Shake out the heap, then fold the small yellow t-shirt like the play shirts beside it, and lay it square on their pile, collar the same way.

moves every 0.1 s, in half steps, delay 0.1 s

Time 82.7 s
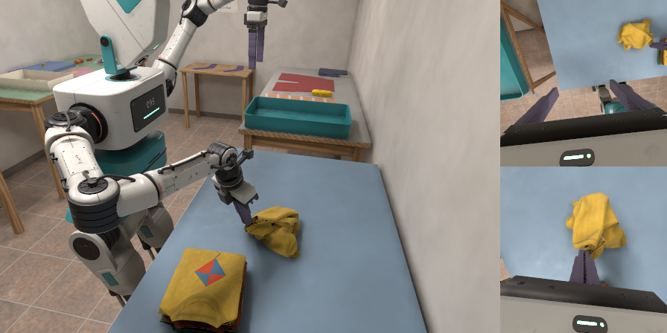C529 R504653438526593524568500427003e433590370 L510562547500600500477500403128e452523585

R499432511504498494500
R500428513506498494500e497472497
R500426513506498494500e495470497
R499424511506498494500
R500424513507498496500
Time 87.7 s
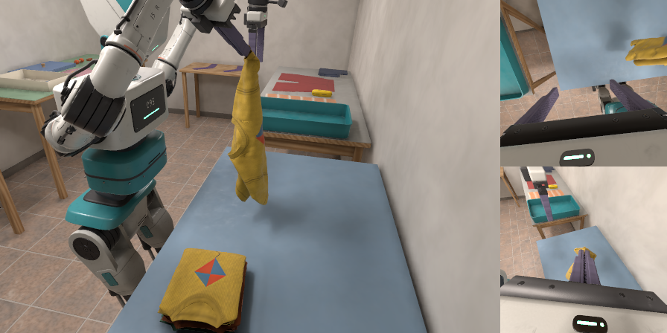C529 R500537463553565555572500431003e435548382 L510562547500600500477500403128e452523585

hold
hold
hold
hold
hold
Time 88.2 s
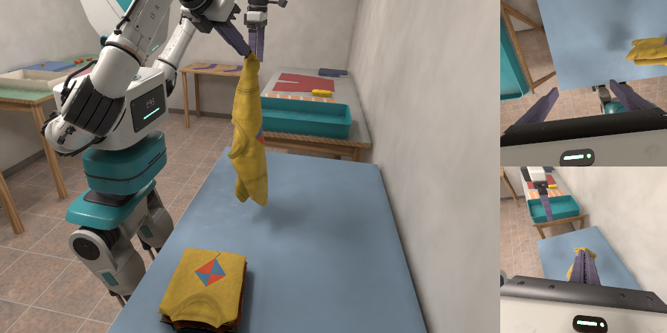C529 R500537463553565555572500431003e435548382 L510562547500600500477500403128e452523585

hold
hold
hold
hold
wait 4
R503498501500506500500
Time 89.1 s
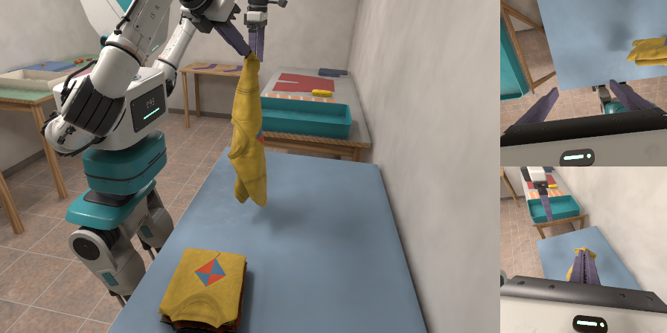C529 R500537463553565555572500431003e435548382 L510562547500600500477500403128e452523585

R506496504501514497500
R507494508501518497500
R509494508499520498500
R511496507500524500500
R511494507500526500500
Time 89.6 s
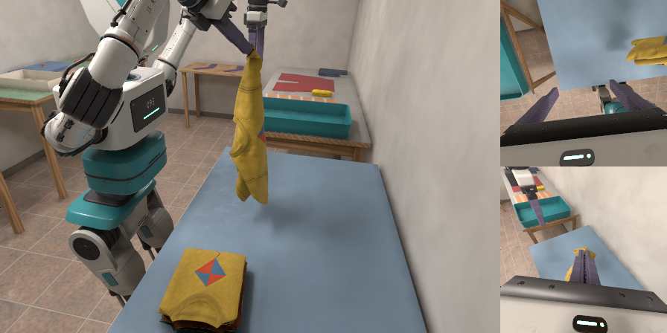C529 R502536464561564547561500421003e435545384 L510562547500600500477500403128e452523585

R511494509499528498500
R511492509501530497500e490466522
R511492509501530497500
R511492509501530497500
R511492509499532498500
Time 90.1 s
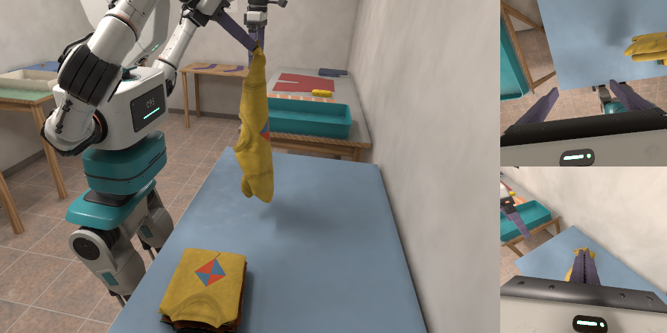C529 R505534467572563529538500407003e433537390 L510562547500600500477500403128e452523585

R509492508499532498500
R509494508501530497500
R509494508502530499500
R509492508500528500500
R507494508499526498500
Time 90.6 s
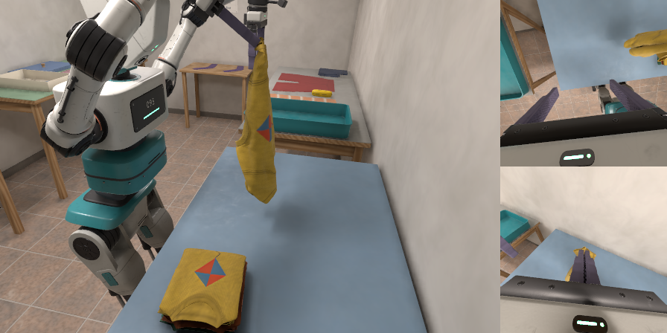C529 R508532469578562505507500400003e433527404 L510562547500600500477500403128e452523585

R506494506499524498500
R506494504499524498500
R506494504501520497500
R504496505501516497500e493486532
R501498504500508500500
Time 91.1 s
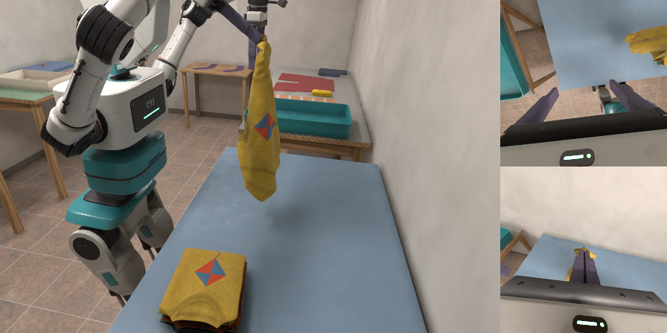C529 R510531470579561490488500401003e433523413 L511562547500600500477500403128e452523585

hold
R500500500500500500500
hold
hold
hold
hold
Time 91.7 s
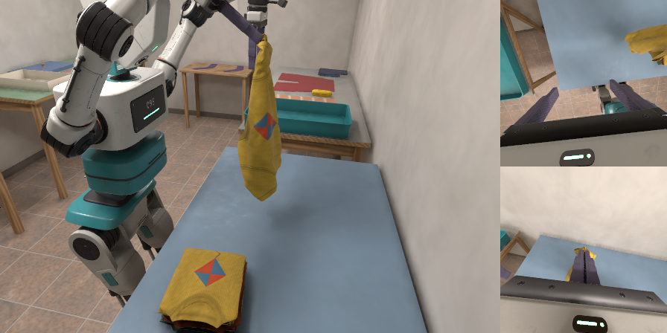C529 R510531471578561489486500401003e433522415 L510562547500600500477500403128e452523585

hold
hold
hold
hold
hold
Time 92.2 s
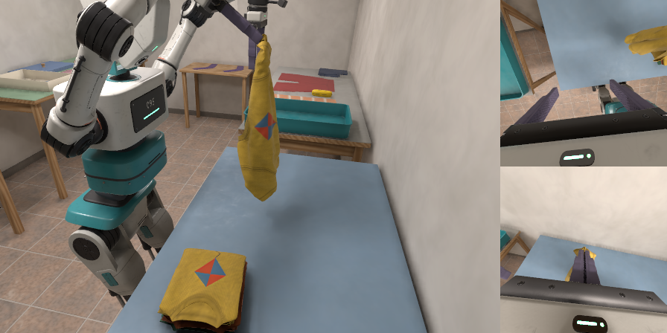C529 R510531471578561489486500401003e433522415 L510562547500600500477500403128e452523585

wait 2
L501500502
L502502508499496498500
L507504515500492494500
L512506523499490490500
L514508531498486486500
L519510540496480482500
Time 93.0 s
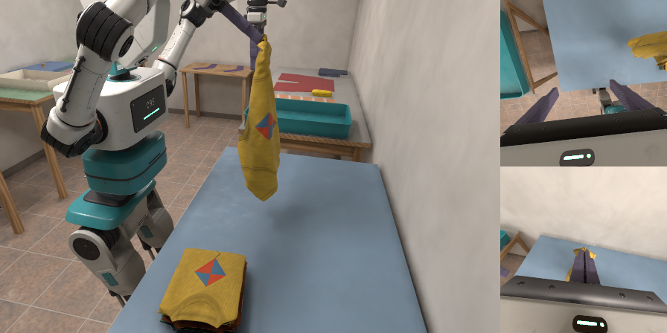C529 R510531471578561489486500401003e433522415 L512563550504600500482500402128e451524588

L523514545495478478500e463510541
L524518549494478477500e459516547
L527520550491476473500e459526553
L528526548488476470500e456536559
L530530541484478470500e457544560
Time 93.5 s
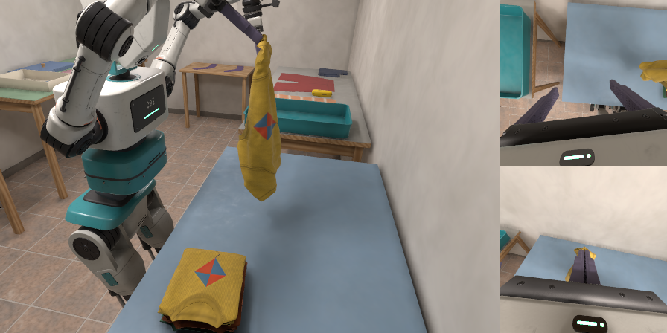C529 R510531471578561489486500401003e433522415 L518568562525597497502496400128e441528601

L530532528481482468500e461554561
L533536510477484468500e465564560
L534538489472490465500e471574558
L536536467469498464500e479582553
L536534442467504462500e490588545
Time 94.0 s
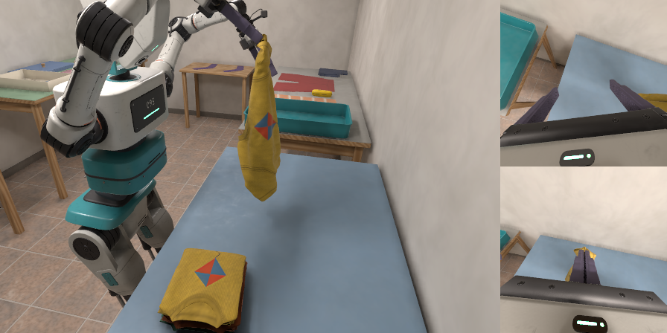C529 R510531471578561489486500401003e433522415 L528578566557580482513469406128e430549620

L536534423467512462500e500590538
L533530415471520463500e511580526
L530526419478522465500
L526528426485524467500
L524530433491526465500e521552506
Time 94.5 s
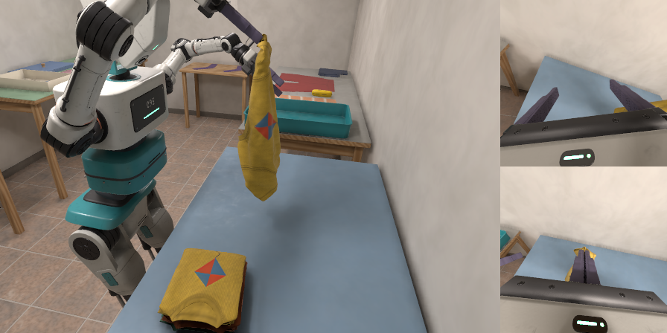C529 R510531471578561489486500401003e433522415 L536586548574552457488446416128e432567626

L520532439495526464500e520550504
L510534440499526465500e520542502
L498538442503528465500e519534500
L485544442505530465500e518530498
L474542439505530465500e518530496
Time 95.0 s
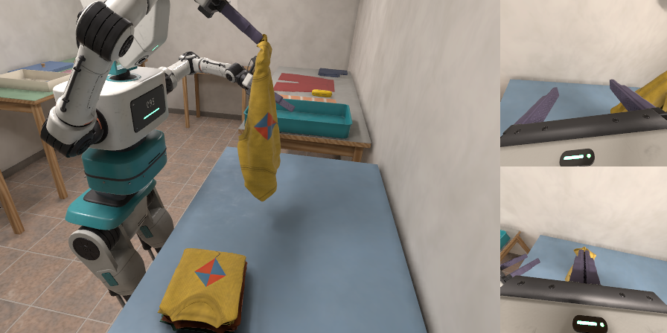C529 R510531471578561489486500401003e433522415 L539596528571523434447456428128e439581627

L458544436504532467500
L445542434503534470500
L433540436501534470500
L423538439500534473500e517522494
L419536444501534477500e517514494
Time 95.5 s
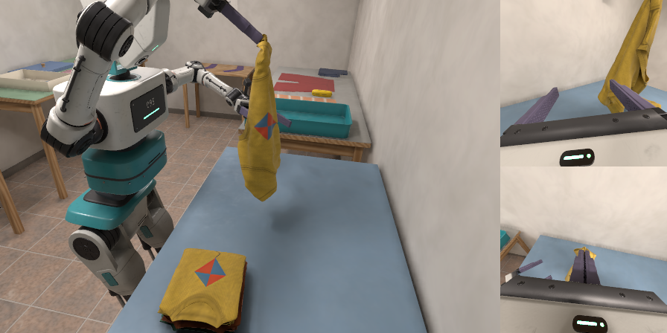C529 R510531471578561489486500401003e433522415 L527606512554507416419477446128e443589625

R499500498 L419530451500532479500e515512495
L419530459498530482500e513516494
L424526468497526484500e511514494
L433524474496524489500e511508496
L443516479497520490500
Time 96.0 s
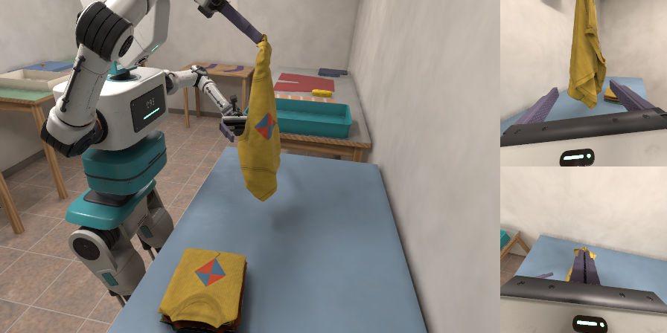C529 R510531470578561489486500401003e433522415 L506615500529497404404494472128e447593624

L453512486498516492500
L465510490498512494500
L479504494
L491502499500504500500
L498500501500502500500
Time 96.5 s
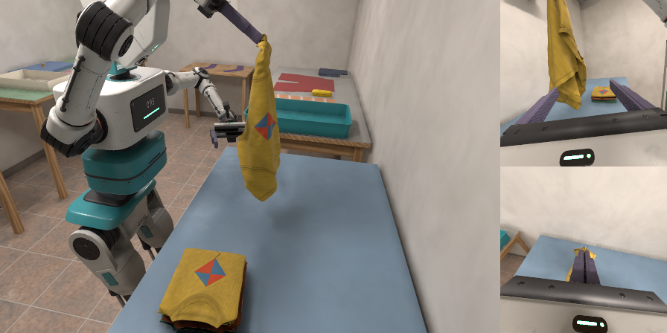C529 R510531471578561489486500401003e433522415 L494618496515493401401500484128e448594623

hold
hold
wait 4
L495508478497496499481
L490516457493492498461
L490518451493490498500
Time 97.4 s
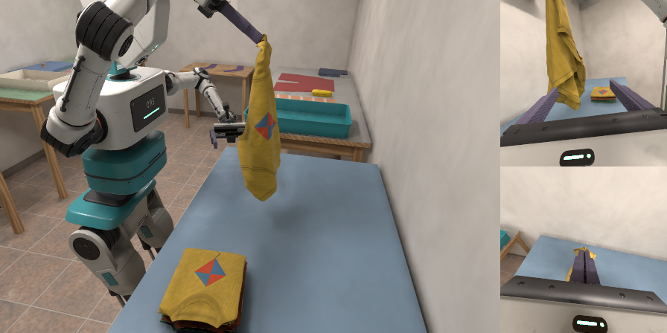C529 R510531471578561489486500401003e433522415 L493619493517491402401500483128e451599621

L491516454493490498460
L491510459493492498460
L492508463493492498460
L495506464493490498473
L496502468491490499487e496556476
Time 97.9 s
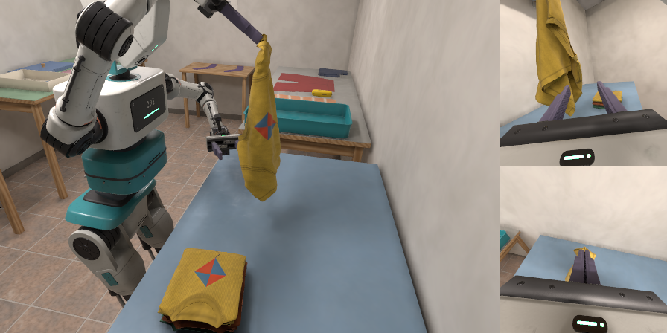C529 R510531471578561489486500401003e433522415 L491622482524485404403501476057e453611616

L499498471494492500500
L503498472496492499493
L510496474496494499500
L517494475496494499493
L522490476497494497500
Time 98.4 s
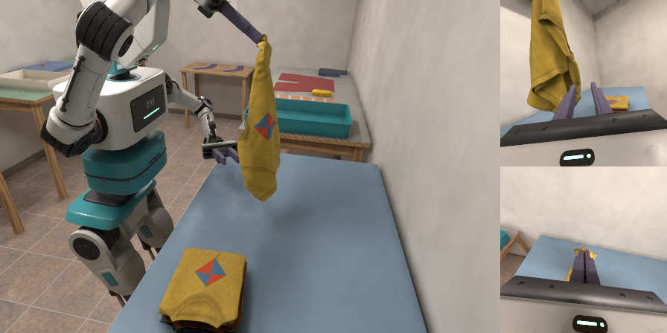C529 R510531471578561489486500401003e433522415 L492622474531478407405500468037e452625608

L522490478497494497500
L515494487
hold
hold
hold
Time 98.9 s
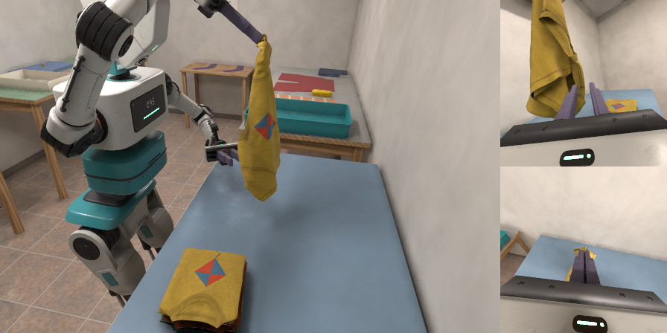C529 R510531471578561489486500401003e433522415 L496620470534476409406500465030e452632603

L506498494500500500504
L513496487500500500507
L515494482
L513494483
L512494479
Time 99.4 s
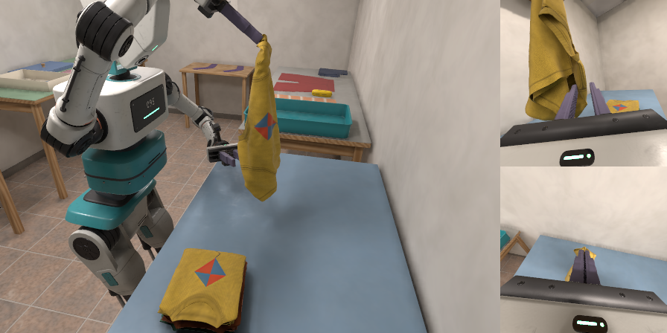C529 R510531471578561489486500401003e433522415 L498619467534476409406500465037e453634600

L513494475
L512492471
L508494474
L506496485
hold
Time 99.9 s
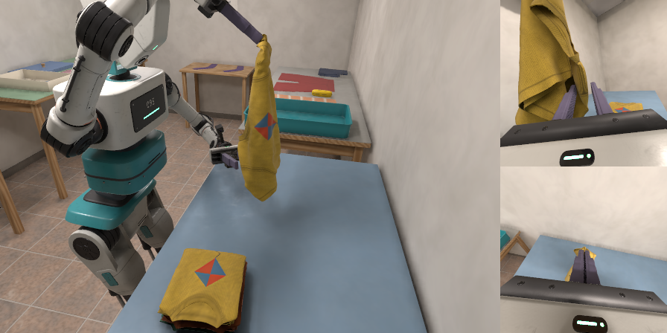C529 R510531470578561489486500401003e433522415 L501617460534476409406500465037e454640592

hold
L500500500500500500464
hold
hold
hold
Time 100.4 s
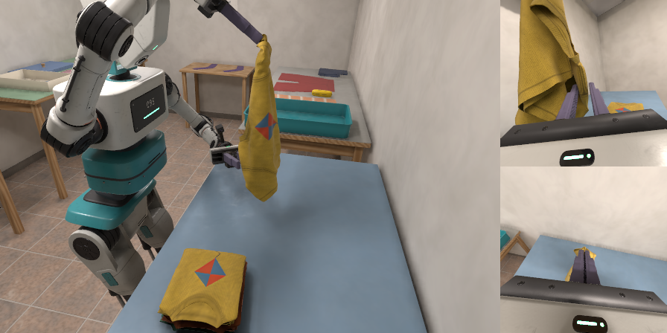C529 R510531471578561489486500401003e433522415 L501617460534476409406500465018e453641592

hold
hold
hold
hold
hold
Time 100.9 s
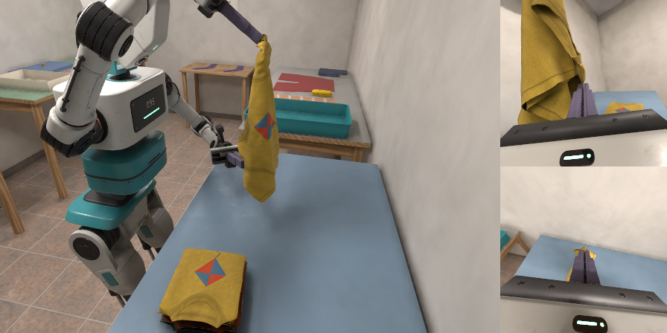C529 R510531471578561489486500401003e433522415 L501617460534476409406500465003e453641592

hold
hold
hold
hold
hold
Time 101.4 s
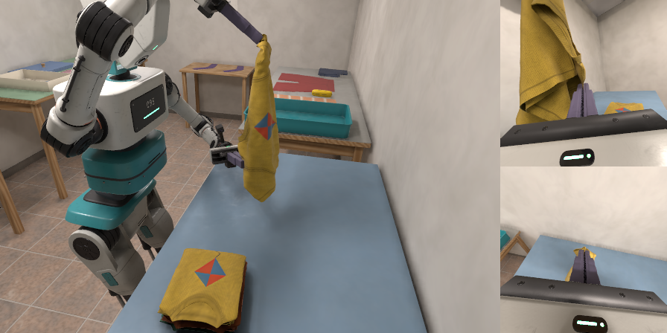C529 R510531471578561489486500401003e433522415 L501617460534476409406500465003e453641592

hold
hold
R495500478501494497500 L502486512508498498500
R490502455503490495500 L507472527515498495500
R485504442502486493500 L510470537521496493500
R485508442502484493500 L512468538523494493500
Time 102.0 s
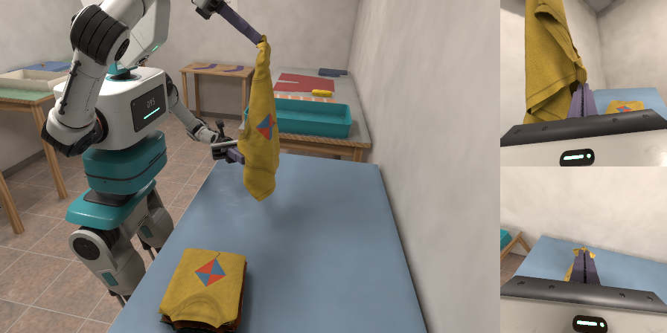C529 R509531466580560492490501401003e431524408 L502614463534481408407504465003e446646590

R486510446502484493500 L514466537523494494500
R486512446502486493500 L514464536523496493500
R487514447502486493500e468542428 L511462534523496493500
R486514450502484493500 L511462532523496493500
R486516452503484495500 L510464530523496493500
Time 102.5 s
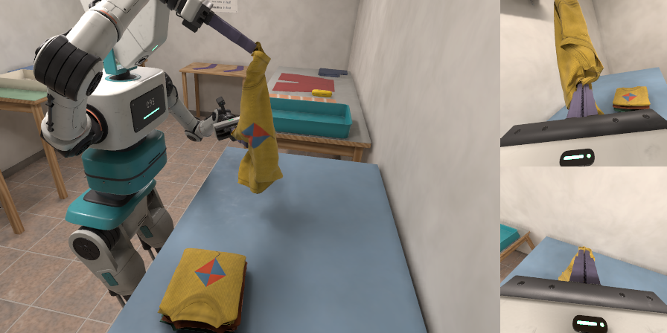C529 R505534451585553505504503400003e425535386 L505605473537499407409518463003e448645590

R488518456503484495500 L509464529523496493500
R489520459502484493500 L508462525523496493500
R490520461502484493500 L507462523523498493500
R491520465502484493500 L506462519523498493500
R492522469502484493500 L506462517523496493500
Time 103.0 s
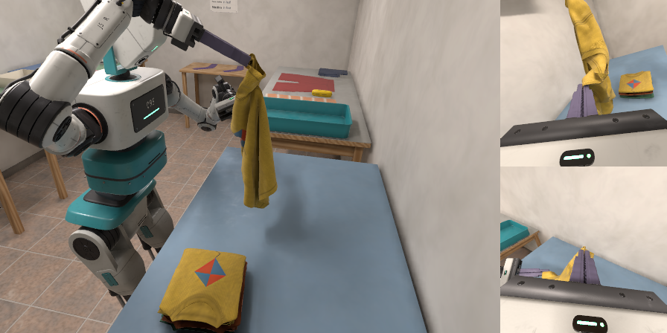C529 R501539438586547521521504402002e414552368 L508593481541518411412534466003e465630595

R493522473502484493500 L506462513523496493500
R493522477502484493500 L504462507523496493500
R494524481502484493500 L504462505523496493500
R494526483502486493500 L501460504523496493500
R494530483503488495500 L501460504523498493500
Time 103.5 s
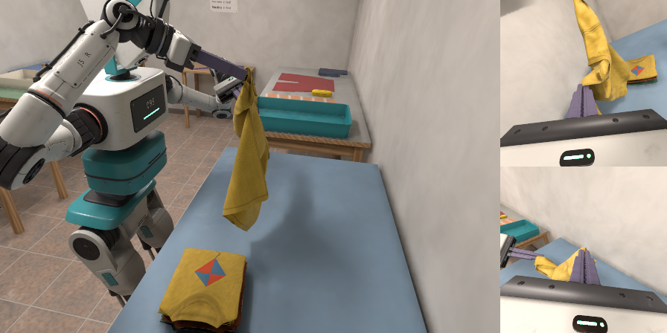C529 R499546431585540534536504407002e404565360 L509583484546533418416547472003e480612590

R494532483503490495500 L503460503523498493500
R494534483503490495500 L503458503523496493500
R494536483501490496500 L501458502523496493500
R495540485501488496500 L501458502523496493500
R496544487501488496500 L503458503523496493500
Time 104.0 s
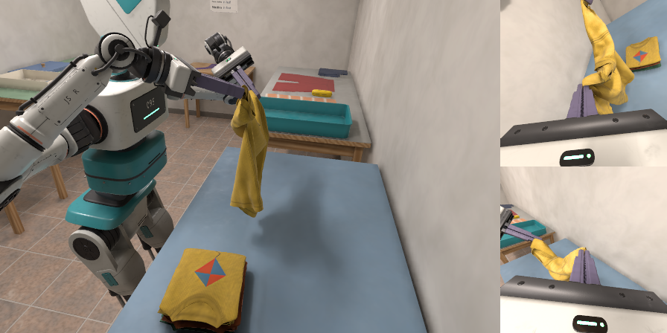C529 R498554427583536542544503410002e395573358 L510573484551546427420557480003e488597583

R496546489503490495500 L503458503523496493500
R496548489503490495500 L503458503522496491500
R494552489501490496500 L501456502522496491500e501418483
R495552491501488496500 L501456502523496493500e492410490
R496552495501488496500 L501454504523496493500e486412490
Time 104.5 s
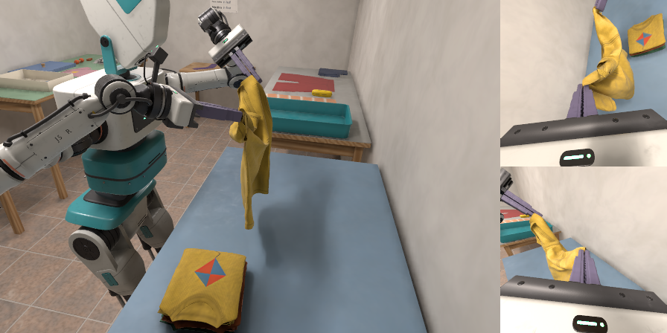C529 R496569423580531552554502416002e381581357 L510560485558557442426566491003e491570574

R499556496503490495500 L503456501523498493500e483420487
R497558497503490495500 L503456501523496493500e478420484
R497556499501490496500 L501454502522496491500e474422483
R497540499499492496500 L500466500515498493500e479448488
L500486500
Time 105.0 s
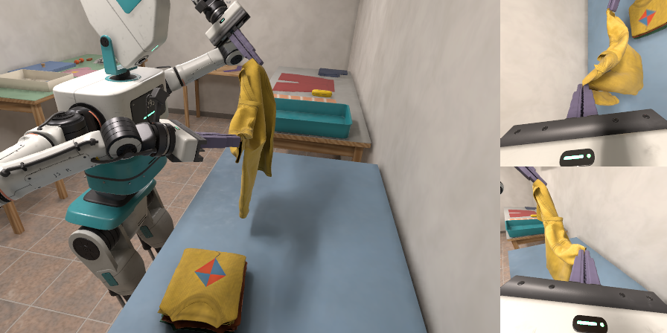C529 R496583423576527559561501421002e376583358 L511549486563564456430571503003e487553571

hold
hold
R501500502
L500500500502500499500
hold
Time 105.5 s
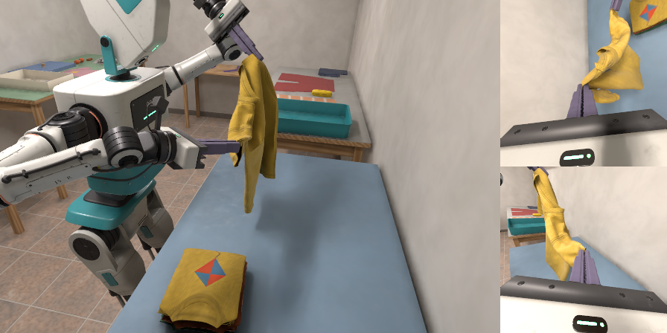C529 R496585422576526560562500422002e375583358 L511547486564564457431572504003e486550570

hold
hold
hold
hold
hold
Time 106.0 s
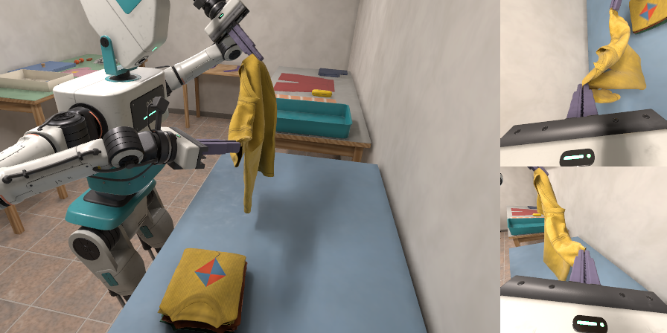C529 R496585423575526560562500422002e375583358 L511547486564564458431572505003e486550570

hold
hold
hold
hold
R498504501503500497511
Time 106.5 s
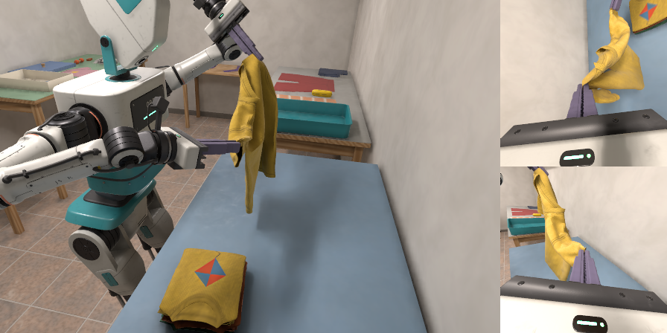C529 R496585423575526560562500422002e375583358 L511547486564564458431572505003e486550570

R498508501504500494524
R498510501504500494500
R498512501504500494527
R496512501504500494500
R494512500504500494503
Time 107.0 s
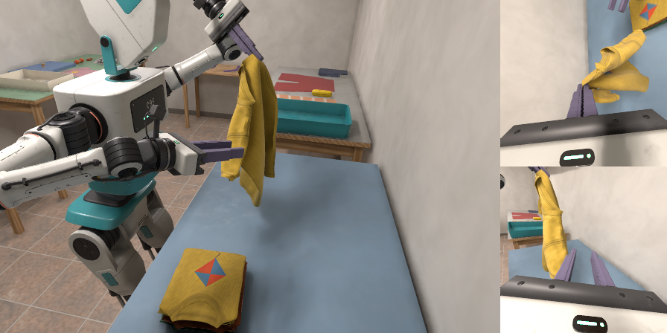C529 R495587423577521561562500422040e373584359 L511547486564564458431572505003e486550570

R493514498506498494500
R494516496506500494504
R494518494504500492500
R489518491504500492503
R487518487504500494500
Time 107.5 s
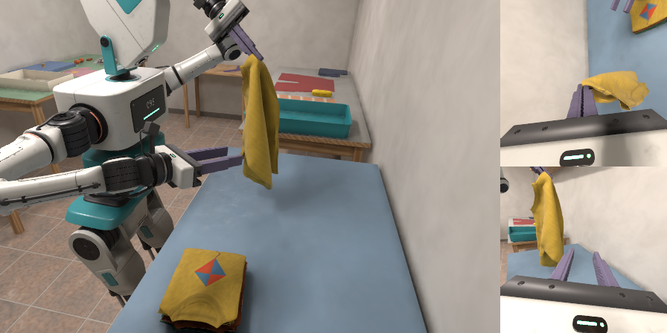C529 R493591422577512562563500422050e368585360 L511547486564564458431572505003e486550570

R487518487503500495500
R493514492501500497500
hold
hold
hold
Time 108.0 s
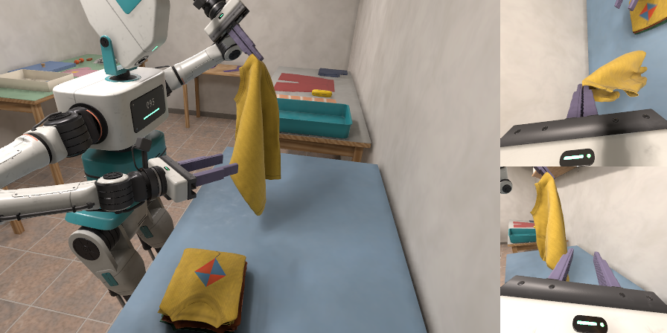C529 R491595420578509562562500422050e366587361 L511547486564564458431572505003e486550570

hold
hold
hold
hold
hold
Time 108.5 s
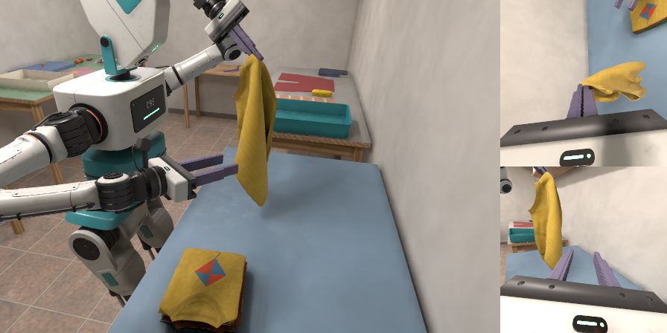C529 R491595420578509562562500422050e366587361 L511547486564564458431572505003e486550570

hold
hold
hold
hold
hold
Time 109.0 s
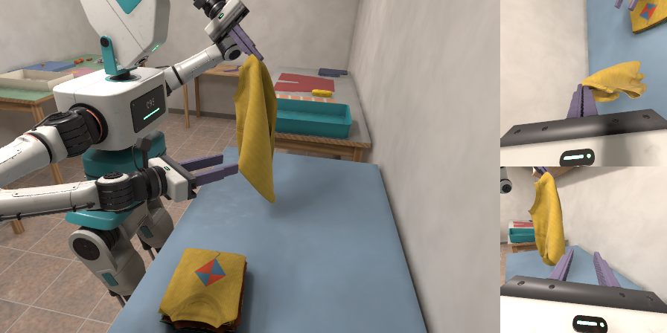C529 R491595420578509562562500422050e366587361 L511547486564564458431572505003e486550570

hold
hold
hold
hold
hold
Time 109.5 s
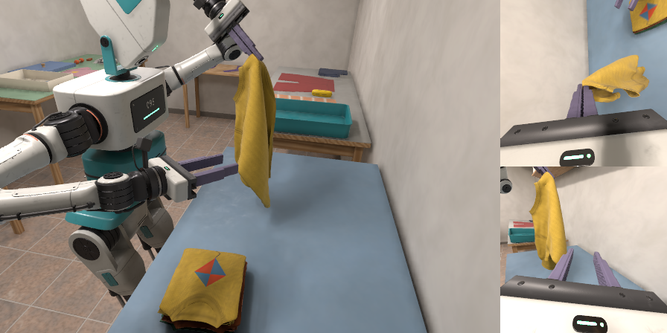C529 R491595420578509562562500422050e366587361 L511547486564564458431572505003e486550570

hold
hold
hold
hold
hold
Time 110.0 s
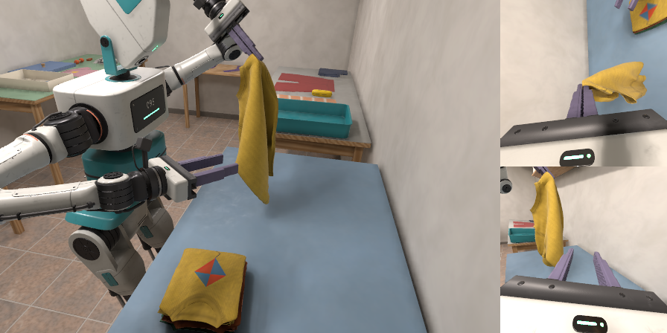C529 R491595420578509562562500422050e366587361 L511547486564564458431572505003e486550570

hold
hold
hold
hold
hold
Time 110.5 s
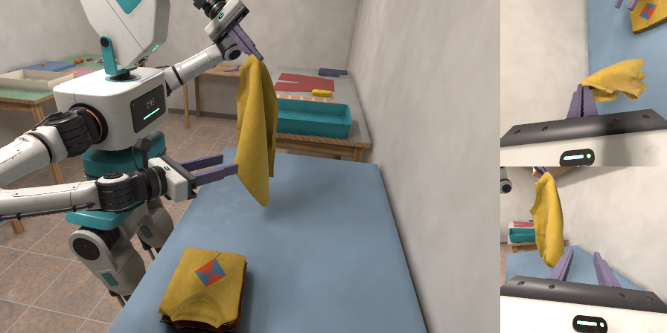C529 R491595420578509562562500422050e366587361 L511547486564564458431572505003e486550570

hold
hold
hold
hold
hold
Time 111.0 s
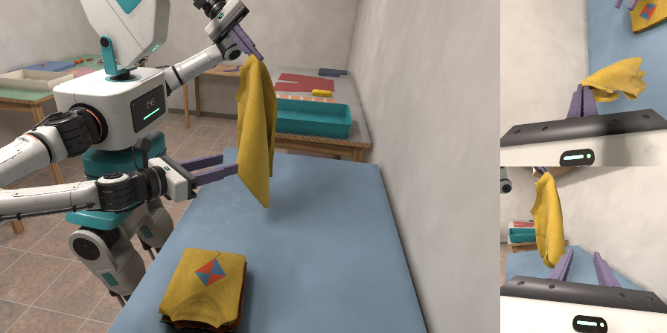C529 R491595420578509562562500422050e366587361 L511547486564564458431572505003e486550570

hold
hold
hold
hold
hold
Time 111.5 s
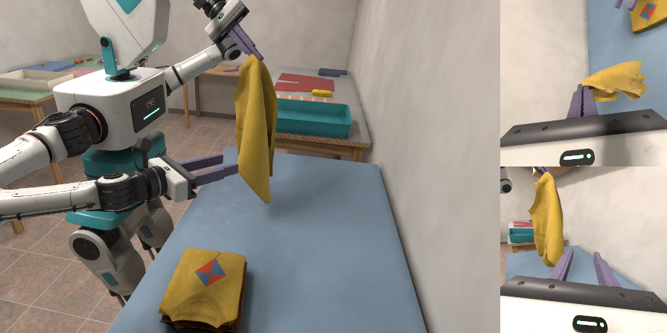C529 R491595420578509562562500422050e366587361 L511547486564564458431572505003e486550570

hold
hold
hold
hold
hold
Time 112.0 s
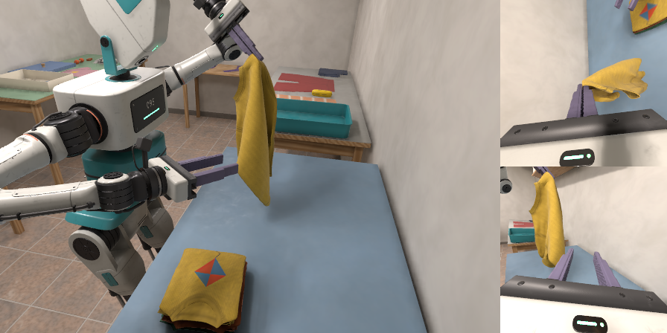C529 R491595420578509562562500422050e366587361 L511547486564564458431572505003e486550570

hold
hold
hold
hold
hold
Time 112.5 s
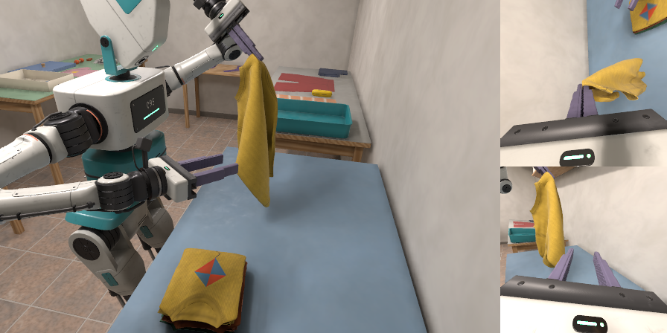C529 R491595420578509562562500422050e366587361 L511547486564564458431572505003e486550570

hold
hold
hold
hold
hold
